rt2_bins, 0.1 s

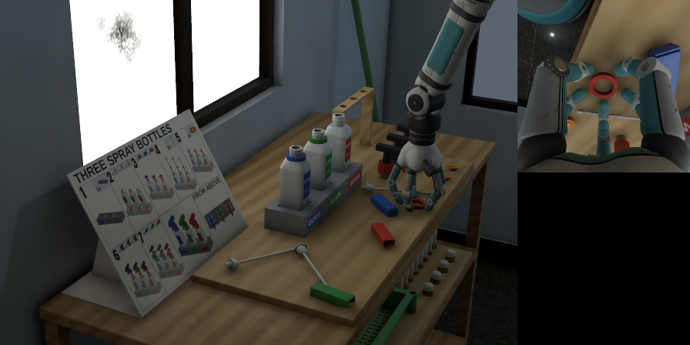R 463 -125 33, 0 0 -100, 92 -40 0, 57, tips 0 -36 146, 35 -11 146, 21 29 147, -22 29 146, -35 -11 147. Base. Camera -51 1645 882, 43 -81 -40, -88 -47 1

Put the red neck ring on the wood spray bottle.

0 128 128 128 128 128 128 175 128 131 128 126 129 128 126 126 128 130 126 128 132 129 128 128 128 128
